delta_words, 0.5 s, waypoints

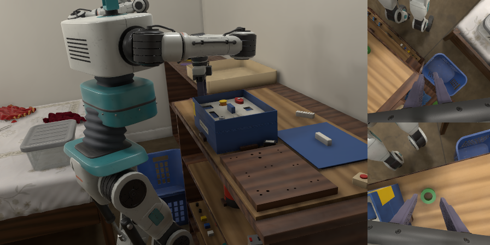R 37 446 1400, 0 100 0, 18 0 98, 62. L -194 295 1639, 0 100 0, -90 0 43, 25. Base. Camera 510, -4 35 94, 99 10 0

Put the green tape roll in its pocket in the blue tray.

R down 29 near 2 tipaway 0 L right 0 B500500500
